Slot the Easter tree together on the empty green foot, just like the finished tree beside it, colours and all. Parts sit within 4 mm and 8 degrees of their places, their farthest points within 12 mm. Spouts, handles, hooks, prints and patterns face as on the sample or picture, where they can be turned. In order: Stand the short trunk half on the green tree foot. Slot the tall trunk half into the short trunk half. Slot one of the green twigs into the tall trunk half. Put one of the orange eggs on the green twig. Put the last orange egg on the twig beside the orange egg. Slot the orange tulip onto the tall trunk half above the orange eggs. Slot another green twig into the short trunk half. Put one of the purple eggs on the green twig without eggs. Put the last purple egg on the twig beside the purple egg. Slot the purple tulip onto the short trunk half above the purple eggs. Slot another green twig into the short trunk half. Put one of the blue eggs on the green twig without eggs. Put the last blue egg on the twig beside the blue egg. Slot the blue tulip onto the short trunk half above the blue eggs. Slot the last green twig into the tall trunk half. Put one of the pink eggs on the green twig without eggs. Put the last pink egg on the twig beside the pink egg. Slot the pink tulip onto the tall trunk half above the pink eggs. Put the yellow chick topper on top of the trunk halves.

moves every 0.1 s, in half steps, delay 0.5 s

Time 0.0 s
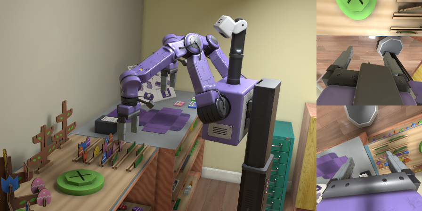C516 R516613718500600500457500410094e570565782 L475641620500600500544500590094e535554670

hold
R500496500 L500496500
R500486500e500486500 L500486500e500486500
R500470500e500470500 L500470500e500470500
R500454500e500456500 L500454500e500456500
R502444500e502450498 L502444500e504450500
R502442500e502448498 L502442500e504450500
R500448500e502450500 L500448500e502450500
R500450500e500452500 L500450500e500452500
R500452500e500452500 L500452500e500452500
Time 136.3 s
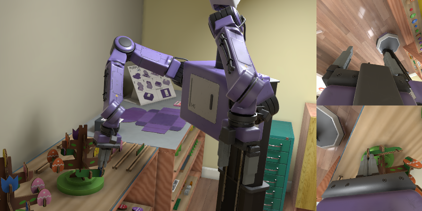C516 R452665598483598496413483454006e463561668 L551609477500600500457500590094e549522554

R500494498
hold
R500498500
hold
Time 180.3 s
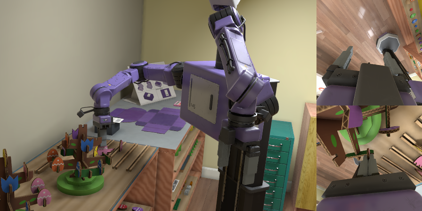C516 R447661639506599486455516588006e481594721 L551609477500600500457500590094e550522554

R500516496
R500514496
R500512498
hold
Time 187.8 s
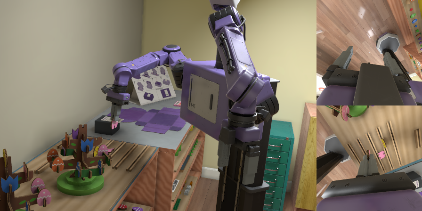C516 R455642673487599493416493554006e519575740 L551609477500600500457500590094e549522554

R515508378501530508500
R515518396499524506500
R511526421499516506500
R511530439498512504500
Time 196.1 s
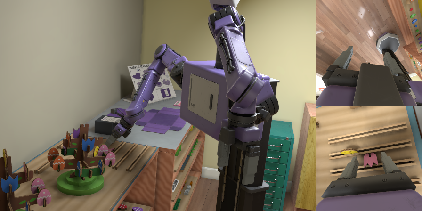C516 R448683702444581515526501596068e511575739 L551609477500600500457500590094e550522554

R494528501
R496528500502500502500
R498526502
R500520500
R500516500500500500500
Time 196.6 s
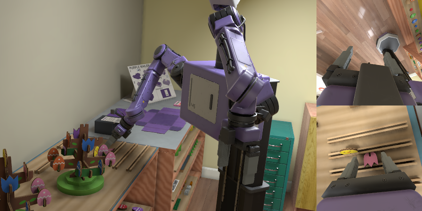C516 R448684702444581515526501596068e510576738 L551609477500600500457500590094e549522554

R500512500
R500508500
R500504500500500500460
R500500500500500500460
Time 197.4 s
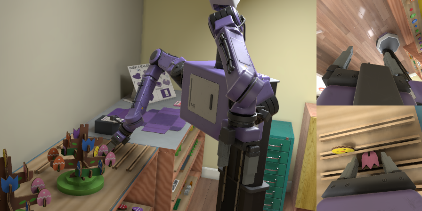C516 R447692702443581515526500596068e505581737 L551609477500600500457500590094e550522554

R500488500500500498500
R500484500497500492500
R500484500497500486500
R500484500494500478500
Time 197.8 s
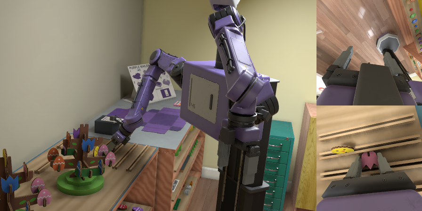C516 R447692702443581515526500596047e505582737 L551609477500600500457500590094e550522554

R500486502491500471500
R498488500489500465500
R498488500489500461500
R498490500488500459500
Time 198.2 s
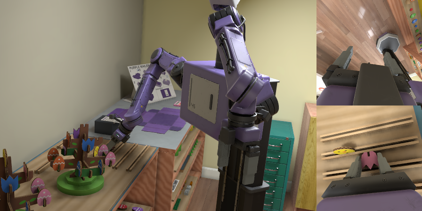C516 R447690702446583515527500596047e507580738 L551609477500600500457500590094e549522554

R500492500488500455500
R500494498486500453500
R500494498486500451500
R500496496486500451500
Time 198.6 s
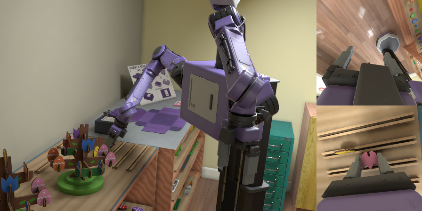C516 R446687702462592510527500596047e509577738 L551609477500600500457500590094e549522554

R500496498486500451500
R500498498486500451500
R500500498486500453500
R498502498486500455500
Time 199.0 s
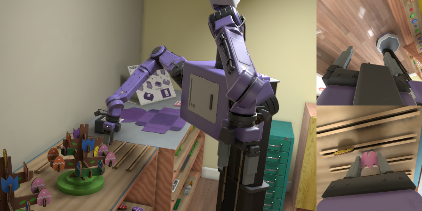C516 R446686702490599503527500596047e506578737 L551609477500600500457500590094e550522554

R500502500488500457500
R500502500491500461500
R500504500491498467500
R500504500492500473500
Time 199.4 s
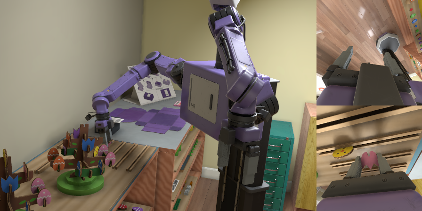C516 R446685702522597494527500596047e499584735 L551609477500600500457500590094e550522554

R500504500494500476500
R500502500497500486500
hold
hold
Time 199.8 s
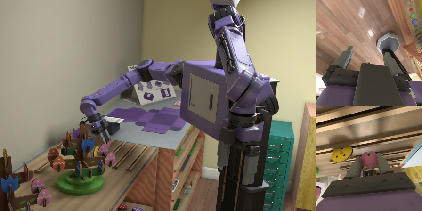C516 R446686702548587487527500596047e490594729 L551609477500600500457500590094e550522554

R502500500
hold
hold
hold
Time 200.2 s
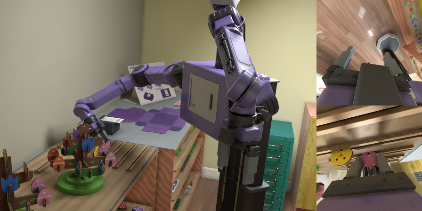C516 R445686702559579483527500596047e485600723 L551609477500600500457500590094e550522554

R503504506500500498500
R505506512502500498500
R507510515
R506510518
R503510514
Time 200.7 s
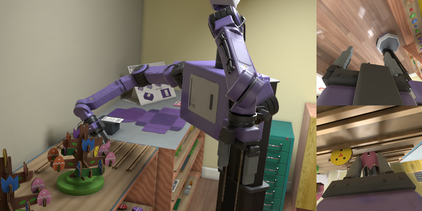C516 R446686702559579484527500596047e485600723 L551609477500600500457500590094e550522554

R503508508
R502506502
R502506500
R500504500e502510500
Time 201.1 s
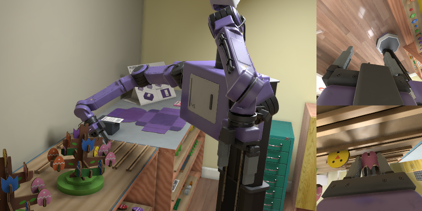C516 R447688704559579484527499596047e484600723 L551609477500600500457500590094e549522554

R500504500
hold
R500502500500500500519
hold
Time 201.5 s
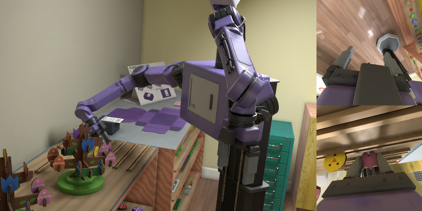C516 R447689705559579484527499596047e485600723 L551609477500600500457500590094e550522554

hold
hold
R500498500
R496486502
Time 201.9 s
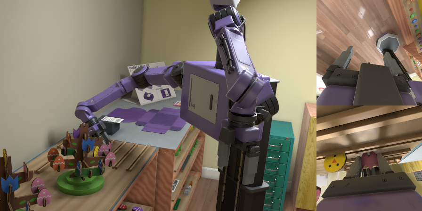C516 R447690705559579484527499596050e485602723 L551609477500600500457500590094e550522554

R490474503
R488460503
R488454503500498502500
R492460503495488508500
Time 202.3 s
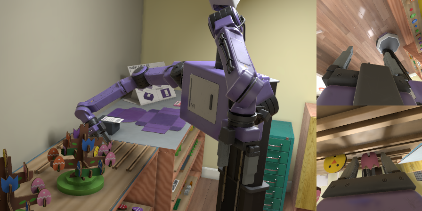C516 R447690705559579484527499596066e485602723 L551609477500600500457500590094e550522554

R496474500485474515500
R498484500482466522500
R500488500482464524500
R500490500484466521500
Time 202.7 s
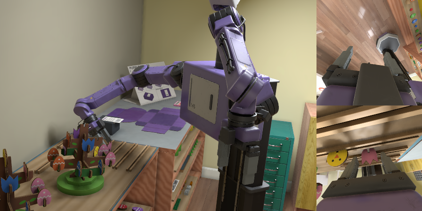C516 R445685706559579484527499596066e485600724 L551609477500600500457500590094e550522554

R500494500484464521500
R500494498484464521500
R500494500486464521500
R502494500488464521500
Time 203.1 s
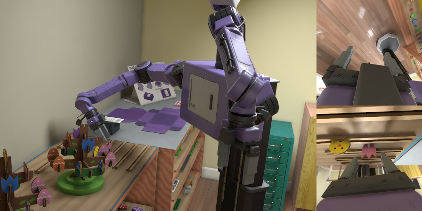C516 R444680706553584487510509599066e488596727 L551609477500600500457500590094e550522554

R502494500488462521500
R502494500490462521500
R500494500490462521500
R500496500492462519500
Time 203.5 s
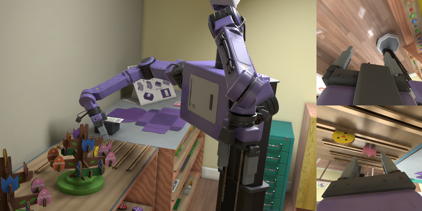C516 R444678706543589489485519597066e492591730 L551609477500600500457500590094e550522554

R502496498494462519500
R504498500494462519500
R504496500494462519500
R504498498496460518500e519478506
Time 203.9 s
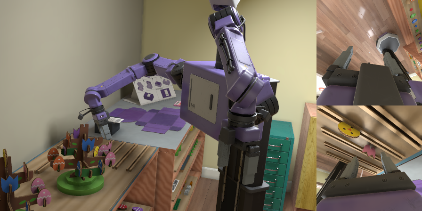C516 R445677706533594492459522588066e496587733 L551609477500600500457500590094e550522554

R504498498498460518466
R506500497500460518500
R504500500500460518500
R506502499500460518500
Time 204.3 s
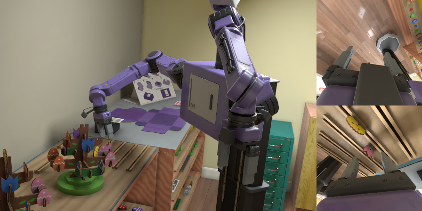C516 R445677706523597494435520574066e500583735 L551609477500600500457500590094e550522554

R508504497501462516500
R508504497501468514500
R506504497501476510500
R504504500501486506500
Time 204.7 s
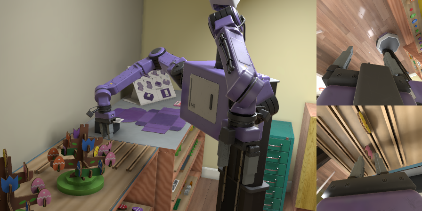C516 R446677706512599497416511554032e504579737 L551609477500600500457500590094e549522554

hold
hold
hold
R502512500
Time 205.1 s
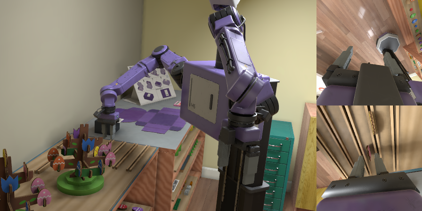C516 R447677705502600500405502532032e508577738 L551609477500600500457500590094e549522554

R502524498500502500500
R502536498
R500538498
R502530500
R502520500
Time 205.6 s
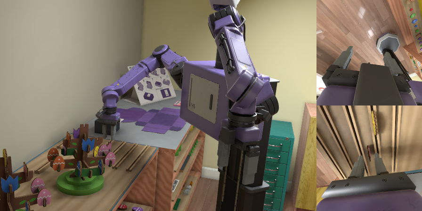C516 R447678705500600500404500528032e509576738 L551609477500600500457500590094e549522554

hold
R500504498500500500468
hold
hold
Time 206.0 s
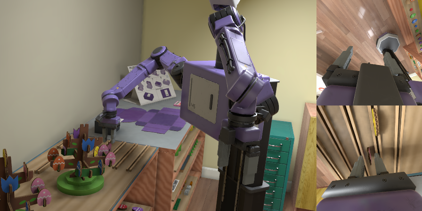C516 R447683705500600500404500529032e506578737 L551609477500600500457500590094e550522554

R500500500
R500498500
R500484500
R500468500e512480503
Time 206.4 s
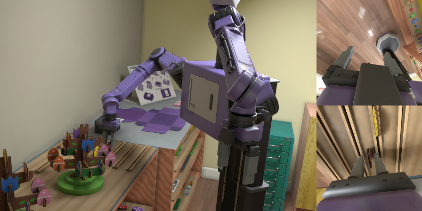C516 R448686705500600500404500529027e505580737 L551609477500600500457500590094e550522554

R501448494500498500500e516474503
R500434482500496500500
R497426446500490500500
R496424414500482500500
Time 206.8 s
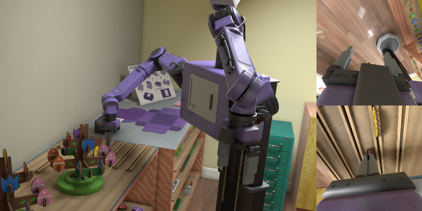C516 R448686705501600500404501529006e505580737 L551609477500600500457500590094e550522554

R496426388500474502500
R495426378500468502500
R495424374498462502500
R495424376498460502500
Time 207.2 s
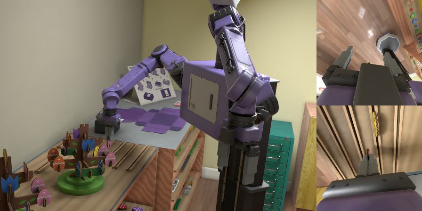C516 R448678704500600500404500528006e508576738 L551609477500600500457500590094e549522554

R495424376498458504500
R495424376500456504500
R497424374500456502500
R495424374500460502500e407558428
